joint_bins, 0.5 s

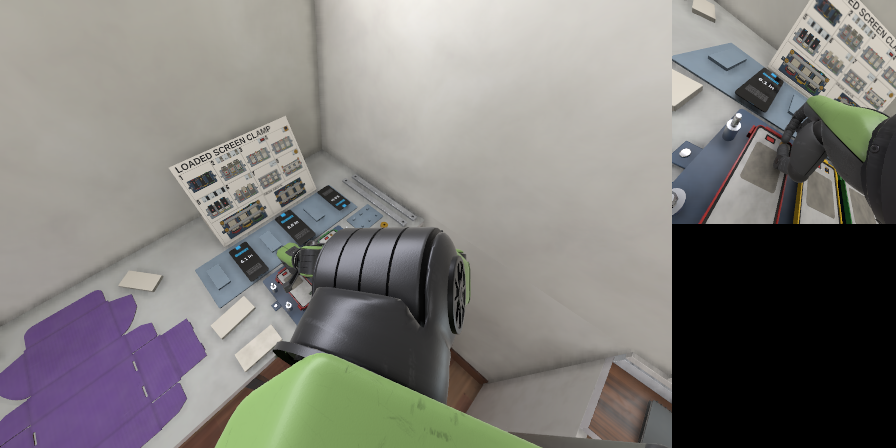R joints -28 36 110 -49 52, 352 -364 24, 6 -3 -100, 90 -44 7, 0, tips 19 35 107, 19 54 108, 7 45 64, -11 43 57. Torso joints 804. Base. Head -68 53. Camera 78 -70 752, 23 -56 -79, -93 -37 0

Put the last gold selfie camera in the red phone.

128 128 128 128 128 14 128 122 130 128 136 130 128 128 130 128 127 129 128 128 128 128 128 128
